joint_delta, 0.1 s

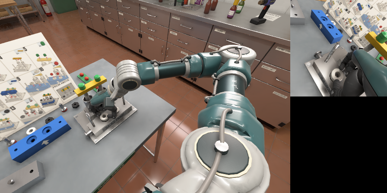R joints 73 78 -79 132 74 -52 31, 419 -160 900, -9 13 -99, 87 49 -1, 15, tips 17 25 107, 17 66 108, 6 45 63, -10 42 56, -22 42 51. Torso joints 629. Base. Head -47 49. Camera 106 -61 1348, 45 -48 -75, -73 -69 0

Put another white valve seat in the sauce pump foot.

R499496500492512499494485t500504498i501492497r500500500l500500500
